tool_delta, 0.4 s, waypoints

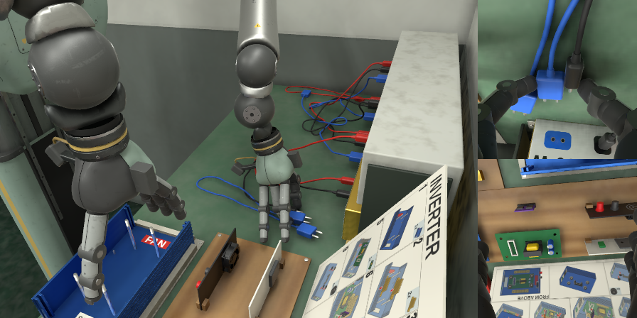R -159 352 336, 0 100 0, 42 0 91, 126, tips 0 -75 145, 23 74 147, 0 74 147, -23 74 147. L 73 547 592, 29 94 -20, 41 6 91, 36, tips 0 28 145, 23 -101 130, 0 -26 147, -23 -103 129. Base. Camera 567, -4 57 82, 100 7 0

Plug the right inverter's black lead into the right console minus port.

R500500500 L500499501500500500482t500475491i500508506m500537483r500508506 B500500500
